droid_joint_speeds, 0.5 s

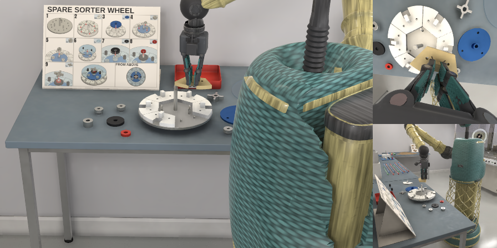R joints 135 37 42 114 -62 -64 -77, 664 -176 167, -1 0 -100, -74 -68 1, 11. Torso joints 617. Base. Camera -723 932 958, 69 -54 -47, -61 -79 2

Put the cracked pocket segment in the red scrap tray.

[-0.01, -0.07, -0.27, -0.47, 0.21, 0.03, 1.03, 1.00, 0.004, 0.000, 0.000, 0.000]
